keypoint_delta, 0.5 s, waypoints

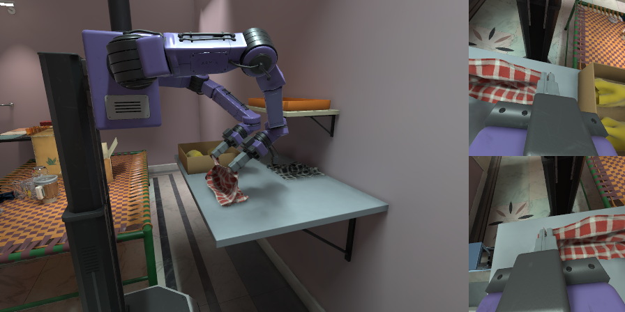R -5 265 837, -74 60 -30, -38 0 93, 3. L -81 266 1028, -75 60 -30, -37 0 93, 2. Base. Camera 1191, 0 26 97, 100 1 0

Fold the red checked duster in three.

R543548516494493504497493495 L543547517497494493494494502 B500500500
